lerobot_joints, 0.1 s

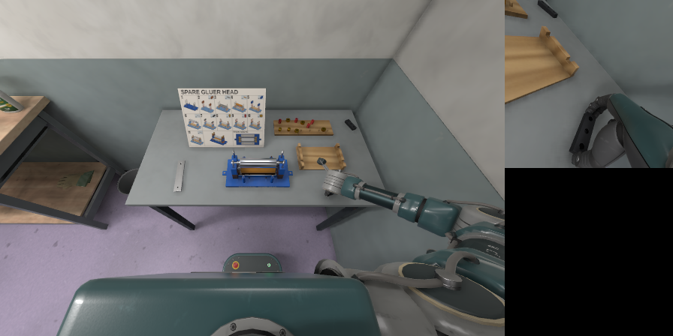R joints 36 63 -80 100 22 -78 128, 418 -381 17, 1 0 -100, 34 -94 0, 68, tips 15 5 125, 24 88 125, 6 89 125, -10 40 61, -21 39 55. Torso joints 830. Base. Head 0 60. Camera 120 -5 734, 50 0 -86, 0 -100 0
{"j1.pos": 36.0, "j2.pos": 62.8, "j3.pos": -79.6, "j4.pos": 99.8, "j5.pos": 21.9, "j6.pos": -77.9, "j7.pos": 128.1, "grip.pos": 71, "thumb_x.pos": 15.0, "thumb_y.pos": 5.3, "thumb_z.pos": 124.8, "index_x.pos": 23.9, "index_y.pos": 88.4, "index_z.pos": 125.4, "middle_x.pos": 6.0, "middle_y.pos": 88.6, "middle_z.pos": 125.1, "ring_x.pos": -9.7, "ring_y.pos": 40.1, "ring_z.pos": 60.6, "little_x.pos": -20.6, "little_y.pos": 39.4, "little_z.pos": 54.9, "t1.pos": 829.5, "forward.pos": 0.0, "left.pos": 0.0, "turn_left.pos": 0.0, "pan.pos": -0.1, "tilt.pos": 59.6}

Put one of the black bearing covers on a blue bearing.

{"j1.pos": 36.1, "j2.pos": 63.1, "j3.pos": -79.5, "j4.pos": 100.4, "j5.pos": 22.1, "j6.pos": -78.2, "j7.pos": 128.0, "grip.pos": 55, "thumb_x.pos": 17.1, "thumb_y.pos": 41.8, "thumb_z.pos": 118.7, "index_x.pos": 22.8, "index_y.pos": 69.4, "index_z.pos": 124.4, "middle_x.pos": 5.5, "middle_y.pos": 70.6, "middle_z.pos": 122.2, "ring_x.pos": -9.8, "ring_y.pos": 40.2, "ring_z.pos": 58.4, "little_x.pos": -20.7, "little_y.pos": 39.1, "little_z.pos": 53.4, "t1.pos": 829.6, "forward.pos": 0.0, "left.pos": 0.0, "turn_left.pos": 0.0, "pan.pos": -0.1, "tilt.pos": 59.6}
